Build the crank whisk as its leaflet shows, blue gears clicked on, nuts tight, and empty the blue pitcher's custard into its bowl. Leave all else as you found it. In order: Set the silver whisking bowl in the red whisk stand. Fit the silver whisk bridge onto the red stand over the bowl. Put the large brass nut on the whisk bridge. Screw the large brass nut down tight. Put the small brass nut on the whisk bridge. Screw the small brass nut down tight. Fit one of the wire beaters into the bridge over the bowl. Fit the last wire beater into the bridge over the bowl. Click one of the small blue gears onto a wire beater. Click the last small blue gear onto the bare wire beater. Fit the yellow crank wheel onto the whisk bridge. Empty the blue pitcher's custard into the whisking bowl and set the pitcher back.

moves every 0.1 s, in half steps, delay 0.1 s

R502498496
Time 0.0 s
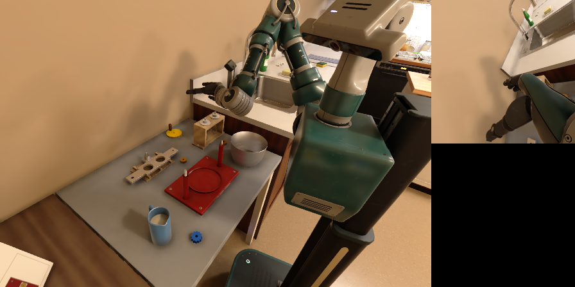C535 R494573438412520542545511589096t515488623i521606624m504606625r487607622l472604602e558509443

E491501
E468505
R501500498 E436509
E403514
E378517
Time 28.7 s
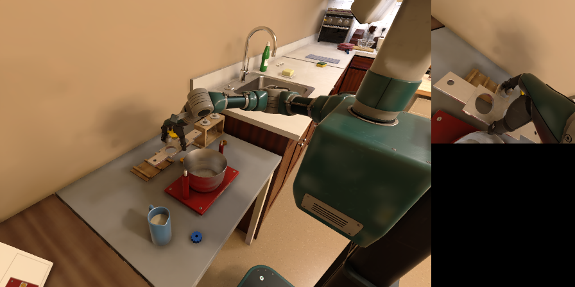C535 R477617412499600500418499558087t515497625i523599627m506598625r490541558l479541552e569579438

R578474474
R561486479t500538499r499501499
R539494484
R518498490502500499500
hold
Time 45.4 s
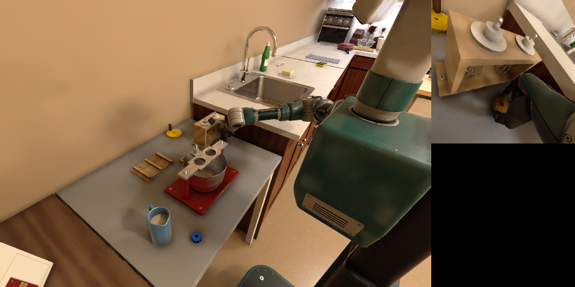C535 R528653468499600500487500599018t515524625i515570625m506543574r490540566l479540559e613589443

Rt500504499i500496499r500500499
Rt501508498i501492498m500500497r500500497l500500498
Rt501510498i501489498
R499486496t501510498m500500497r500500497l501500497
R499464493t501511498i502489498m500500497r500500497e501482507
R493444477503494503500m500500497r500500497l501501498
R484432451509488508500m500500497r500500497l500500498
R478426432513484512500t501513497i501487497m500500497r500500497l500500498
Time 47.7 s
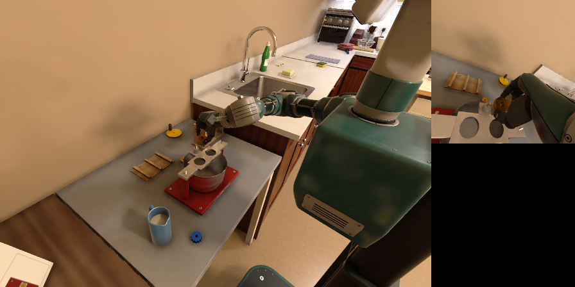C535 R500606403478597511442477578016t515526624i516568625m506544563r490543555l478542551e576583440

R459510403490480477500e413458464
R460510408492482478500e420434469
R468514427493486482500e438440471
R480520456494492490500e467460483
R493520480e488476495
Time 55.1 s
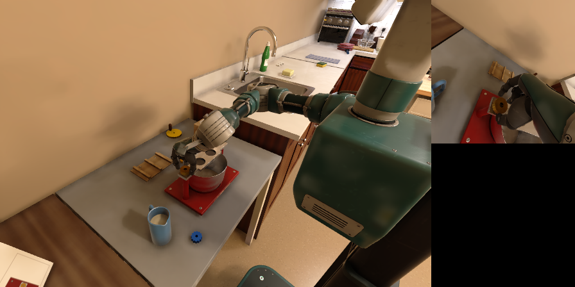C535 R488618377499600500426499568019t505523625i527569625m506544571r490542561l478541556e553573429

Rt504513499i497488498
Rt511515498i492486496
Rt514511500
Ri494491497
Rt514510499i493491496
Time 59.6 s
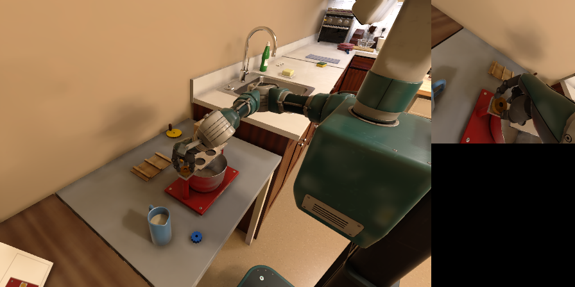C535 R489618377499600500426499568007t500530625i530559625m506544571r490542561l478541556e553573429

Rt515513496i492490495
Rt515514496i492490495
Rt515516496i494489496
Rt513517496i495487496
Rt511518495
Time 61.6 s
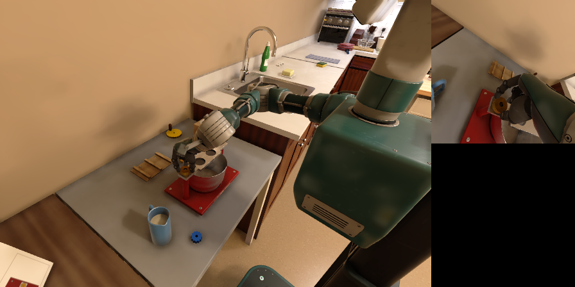C535 R489618377499600500426499568008t501529625i530560625m506544571r490542561l478541556e553573429

Rt515514496i492490495
Rt515515495i492489495
Rt513517495i493488496
Rt512518495
hold
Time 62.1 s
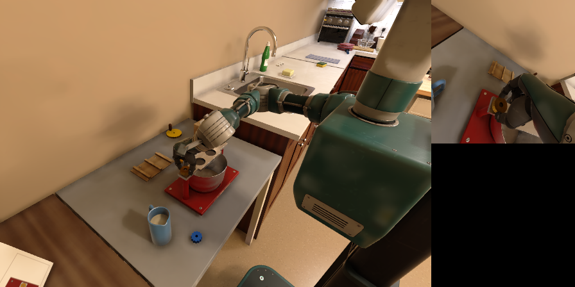C535 R489618377499600500426499568016t512524625i518565624m506544571r490542561l478541556e553573429

Rt503499499i498504500
Rt501497499i498506500
Rt499497499i500506500
Rt492499500i507503500
Rt485503500i515497500
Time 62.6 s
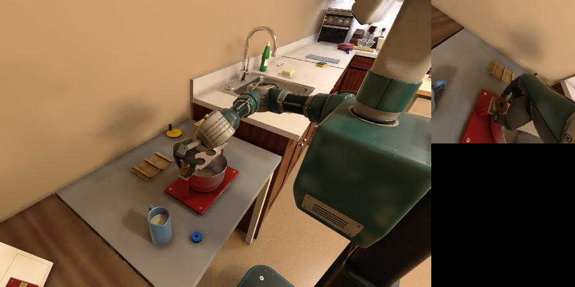C535 R488618377499600500426499567022t517521624i515571625m506544571r490542561l478541556e553573429

Rt482508500i518492500
Rt487510500i511491500
Rt498511500i502490499
Rt508514499i494487497
Rt512515499i491486496
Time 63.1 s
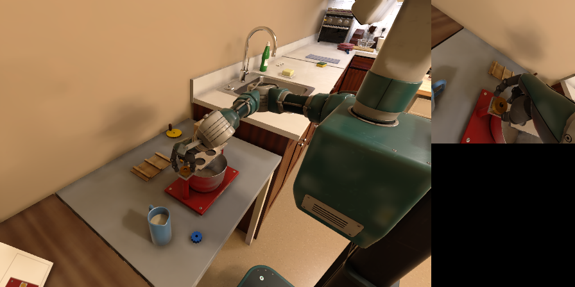C535 R489618377499600500426499568009t497530624i533562625m506544571r490542561l478541556e553573429

Rt514510500i493490497
Rt513510499
Rt514510498i493491496
Rt515511497i492491495
Rt516512497i492490495
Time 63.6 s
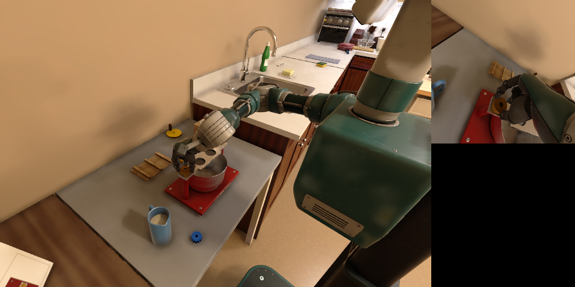C535 R489618377499600500426499568009t501529625i529560625m506544571r490542561l478541556e553573429

Rt515514496i492489495
Rt515516496i493488496
Rt513517495i494487495
Rt511518495i497486496
Rt505501499i497502500
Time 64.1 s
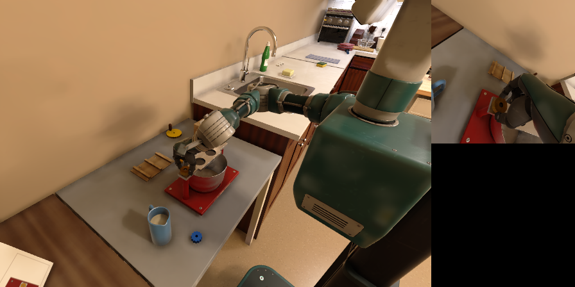C535 R489618377499600500426499568017t512523625i517566625m506544571r490542561l478541556e553573429

Rt503498499i499505500
Rt501497500i499505500
Rt495498500i505503500
Rt487501500i512499500
Rt482506500i517494500
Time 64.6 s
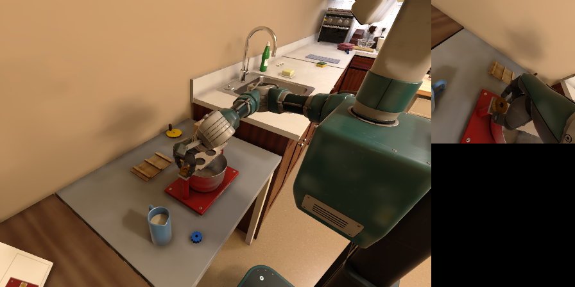C535 R488618377499600500426499567023t516520624i516571625m506544571r490542561l478541556e553573429

Rt484509500i514492500
Rt494510500i506491499
Rt504513499i497488498
Rt511515498i492486496
Rt514511500
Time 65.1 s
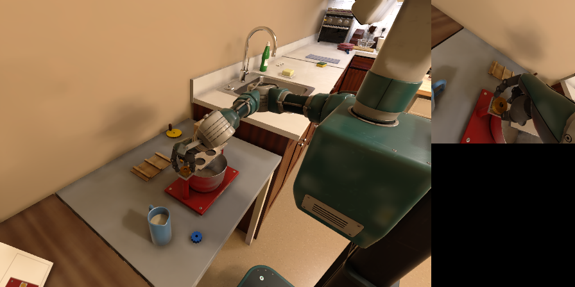C535 R489618377499600500426499567007t498530625i532560624m506544571r490542561l478541556e553573429

Rt514510500i494490497
Rt514510499i493491496
Rt514511498i492491496
Rt515512496i492490495
Rt515514495i492490495
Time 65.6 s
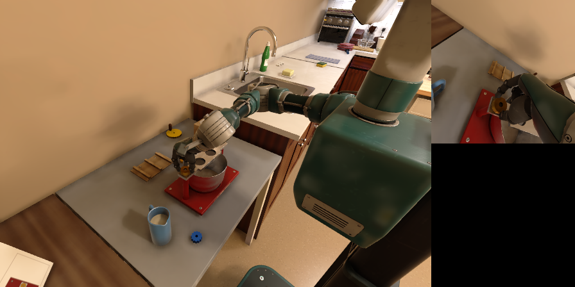C535 R489618377499600500426499568010t503528625i528561625m506544571r490542561l478541556e553573429

Rt515515495i493489495
R499500496i494488496
Rt511518495i496487496
Rt505501500i496502501
Rt503499499i498505500
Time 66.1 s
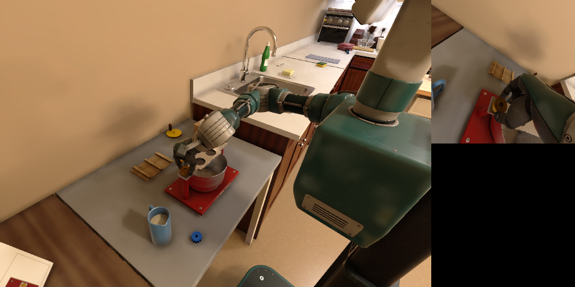C535 R489618377499600500426499568016t514524625i516565624m506544571r490542561l478541556e553573429

Rt502497499i499506500
Rt499498500i502504500
Rt491500500i509501500
Rt484504500i516496500
Rt482508500i516492500
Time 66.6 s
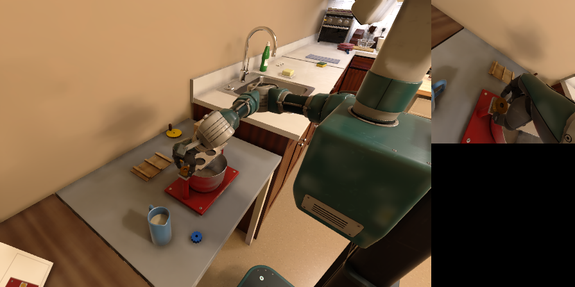C535 R488618377499600500426499567023t514521624i518572625m506544571r490542561l478541556e553573429

Rt489510500i509491500
Rt500512500i500489499
Rt509514499i493486497
Rt513516498i492486495
Rt514511499i494490496
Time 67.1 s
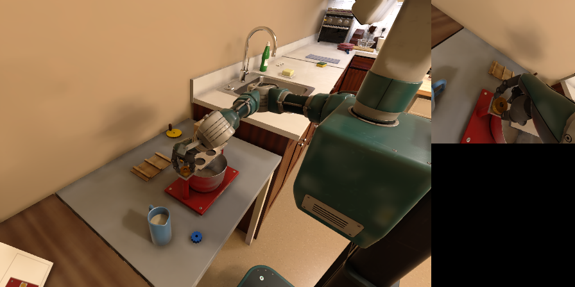C535 R489618377499600500426499568007t498530625i531559625m506544571r490542561l478541556e553573429

Ri493491496
Rt514511498i492491496
Rt515512497i492491495
Rt516513496i492490495
Rt516514496i492489495
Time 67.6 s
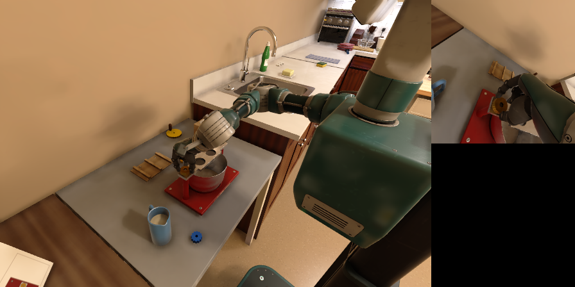C535 R489618377499600500426499568011t502527625i527562625m506544571r490542561l478541556e553573429

Rt515516496i493488496
Rt513518495i495487496
Rt510519495
Rt504500499i498503500
Rt502497499i499505500
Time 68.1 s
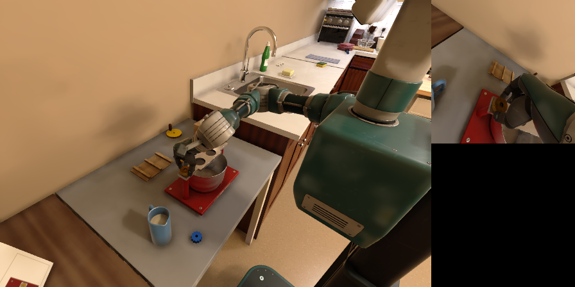C535 R489619377499600500426499567017t516523625i515566625m506544571r490542561l478541556e553573429

Rt500497499i500505500
Rt494499500i506503500
Rt485503500i513498500
Rt481508500i517493500
Rt486510500i512492500
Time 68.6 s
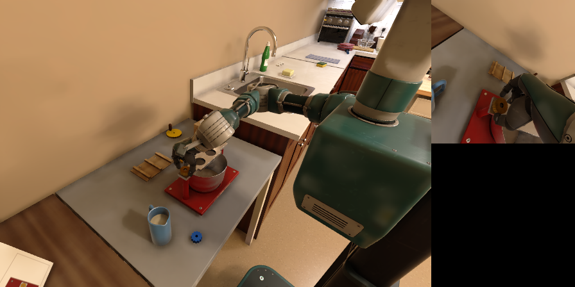C535 R488618377499600500426499568022t510521624i522571625m506544571r490542561l478541556e553573429

Rt496511500i504491499
Rt507513499i496488497
Rt512515499i492485496
Rt514511499i493490497
hold
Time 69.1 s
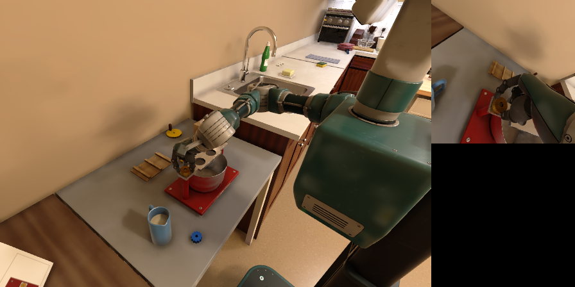C535 R489618377499600500426499568005t499531624i531559624m506544571r490542561l478541556e553573429

Rt514510498i493491496
Rt515511498i493491496
Rt515512497i492491496
Rt515514496i492490495
Rt515516495i493489495
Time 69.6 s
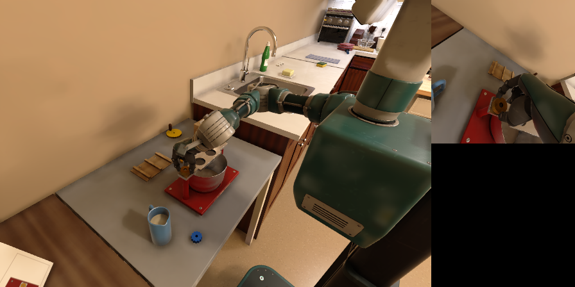C535 R489618377499600500426499568012t504526625i526562625m506544571r490542561l478541556e553573429

Rt514517495i495488495
Ri497487496
Rt506501499i497502500
Rt503498499i498505500
Rt502497499i499506500
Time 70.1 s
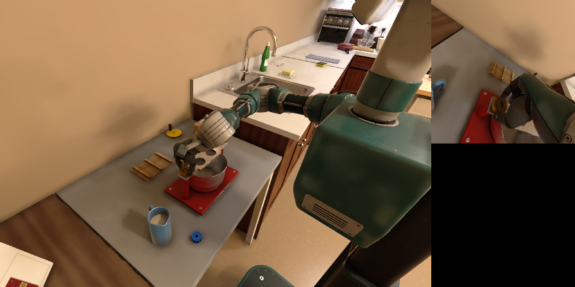C535 R489619377499600500426499567017t516523625i515566625m506544571r490542561l478541556e553573429

Rt497498500i503504500
Rt489501500i511500500
R502500499t482505500i516495500
Rt483509500i515492500
Rt491510500i507491500
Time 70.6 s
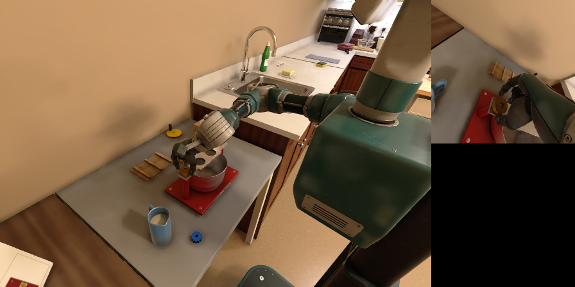C535 R488618377499600500426499567021t506522624i526570625m506544571r490542561l478541556e553573429

Rt503512500i499489499
Rt511515499i493486496
Rt512516498i492486495
Rt514511499i493490496
hold
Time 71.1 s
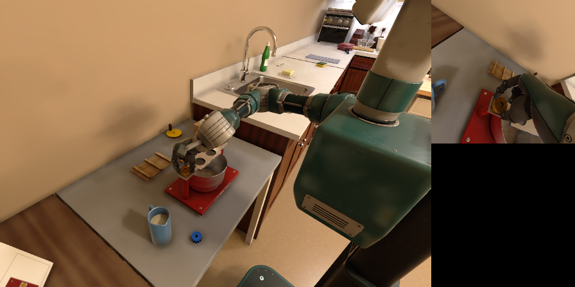C535 R489619377499600500426499568006t499531625i532559624m506544571r490542561l478541556e553573429

Rt515511498i492491496
Rt515512497i491491495
Rt516513496i491490495
Rt515515495i492489495
Rt513517495i494488496
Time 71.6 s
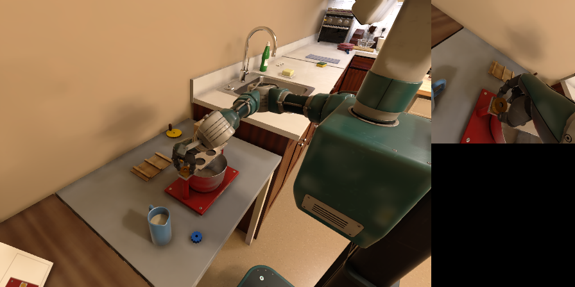C535 R489619377499600500426499568014t506525625i524564625m506544571r490542561l478541556e553573429

Rt511518495i496487496
Rt509519495
Rt503499499i498504500
Rt502497499i499506500
Rt499497500i501506500
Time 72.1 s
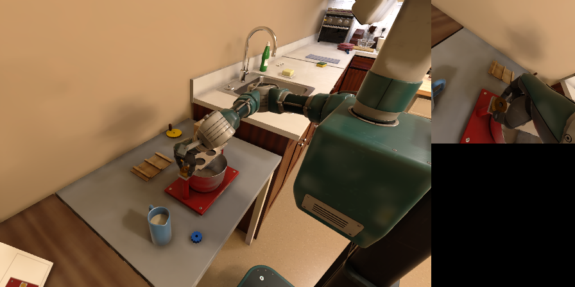C535 R489619377499600500426499568018t517523625i515566625m506544571r490542561l478541556e553573429

Rt492499500i508503500
Rt484504500i514497500
Rt482508500i517492500
Rt488510500i511491500
Rt498511500i502490499
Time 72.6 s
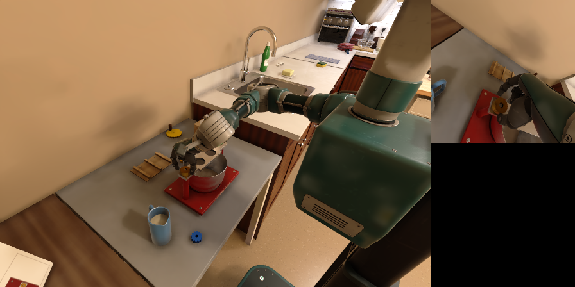C535 R488618377499600500426499567018t502523624i529568625m506544571r490542561l478541556e553573429

Rt508514499i494487497
Rt512515499i491486496
Rt514511499i494490497
Ri494490497
Rt514510498i493491496
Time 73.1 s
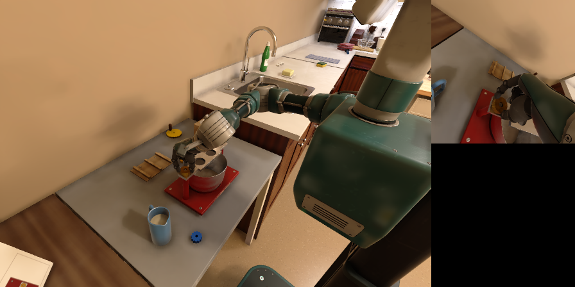C535 R489618377499600500426499568006t499531625i530559624m506544571r490542561l478541556e553573429

Rt515511497i492491495
Rt515512496i491491495
Rt515514496i492490495
Rt515516496i493489496
Rt513518495i495487496
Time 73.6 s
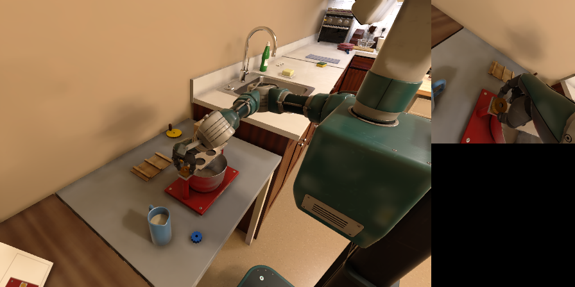C535 R489619377499600500426499567015t507524624i522564624m506544571r490542561l478541556e553573429

Rt511518495
Rt505501499i498502500
Rt503498499i499505500
Rt501497500i499505500
Rt495498500i504503500
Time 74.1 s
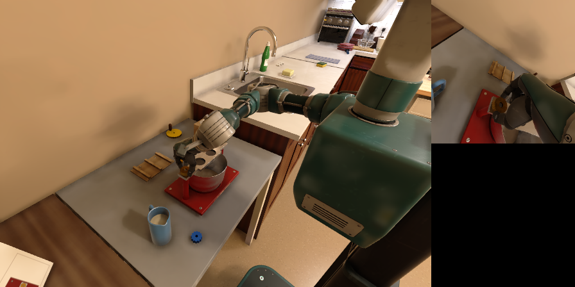C535 R489619377499600500426499567020t517522624i515569625m506544571r490542561l478541556e553573429

Rt487501500i512499500
Rt482506500i517494500
Rt484509500i515492500
Rt494510500i506491500
Rt504513499i497488498
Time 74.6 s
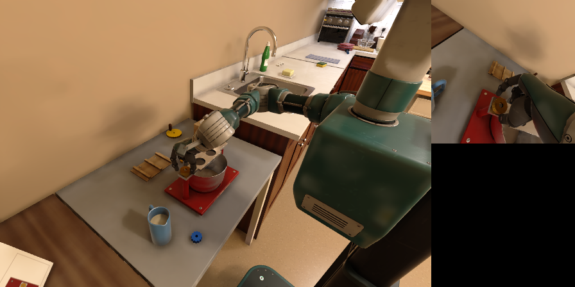C535 R488618377499600500426499568016t499525625i532566625m506544571r490542561l478541556e553573429

Rt511516499i491485496
Rt514511499i493489496
Rt514510499
Rt514511499i493491496
Rt514512498i492491496
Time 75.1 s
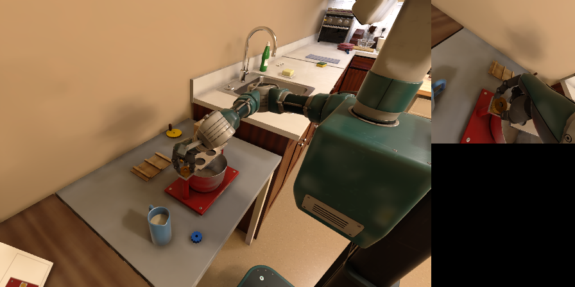C535 R489619377499600500426499568007t500529625i531559624m506544571r490542561l478541556e553573429

R499500496t514513497i491491495
Rt515514496i492490495
Rt515515495i493489495
Rt514517495i495488496
Ri496487496
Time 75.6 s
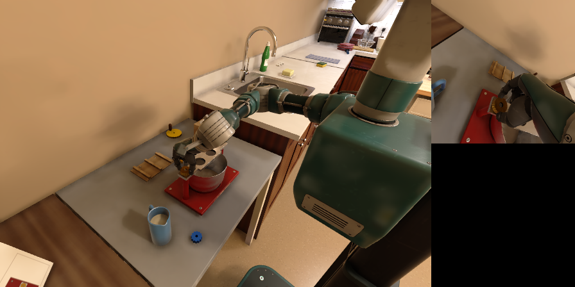C535 R489619377499600500426499567015t509525625i521565625m506544571r490542561l478541556e553573429

Rt505501499i496502500
Rt503498499i498504500
Rt502497499i499506500
Rt498498500i502504500
Rt490500500i509501500
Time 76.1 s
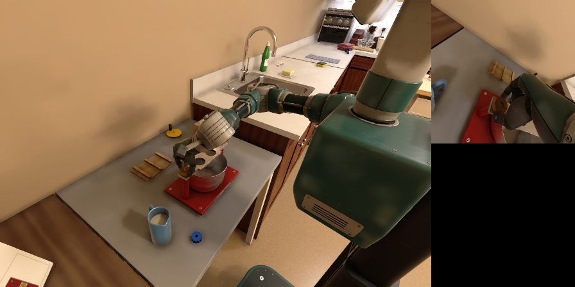C535 R488619377499600500426499567021t517521624i515570625m506544571r490542561l478541556e553573429

Rt483504500i516496500
Rt483508500i517492500
Rt490510500i510492500
Rt500512500i500489499
Rt509514499i493486497
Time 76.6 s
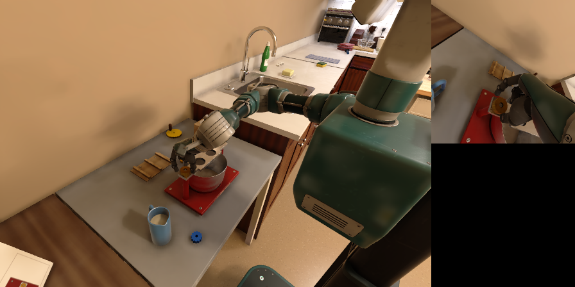C535 R488619377499600500426499568012t497527624i534565625m506544571r490542561l478541556e553573429

Rt512516498i491486495
Rt514511499i493490496
Rt514510499i493490496
Rt514511498i492491496
Rt515512497i492491495
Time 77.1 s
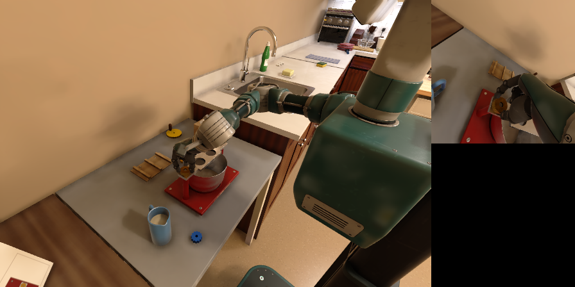C535 R489619377499600500426499568008t500529625i530560625m506544571r490542561l478541556e553573429

Rt516513496i492490495
Rt516515496i493489495
Rt515516496i493488496
Rt513518495i495487496
Ri497486496
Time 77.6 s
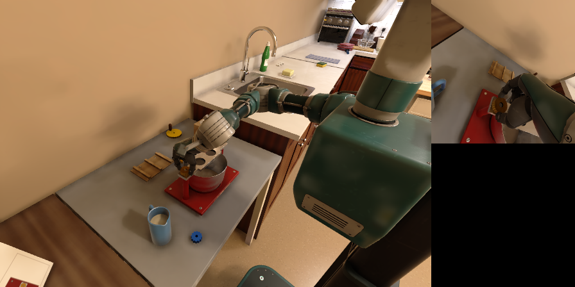C535 R489619377499600500426499567017t511524625i520566625m506544571r490542561l478541556e553573429

Rt503500499i497502500
Rt502497499i498505500
Rt500497499i500505500
Rt494499500i506503500
Rt485503500i513498500
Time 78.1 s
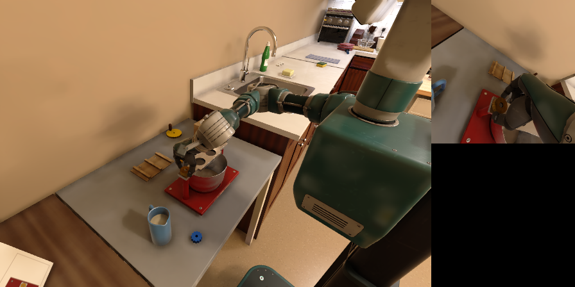C535 R488619377499600500426499567022t517521624i515570625m506544571r490542561l478541556e553573429

Rt481508500i517493500
Rt486510500i513492500
Rt496510500i504491499
Rt507513499i496488497
Rt512515499i492485496
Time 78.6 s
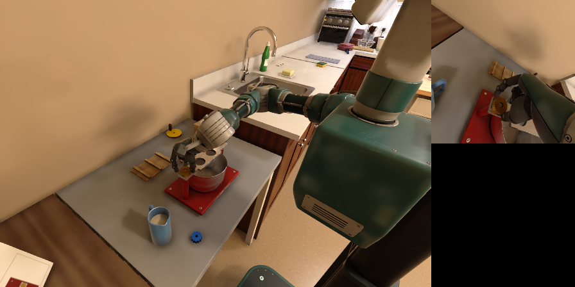C535 R488619377499600500426499568010t497529624i534563625m506544571r490542561l478541556e553573429

Rt514510500i493490497
Rt513510499
Rt514510498i493491496
Rt514511497i492491495
Rt515512496i492491495
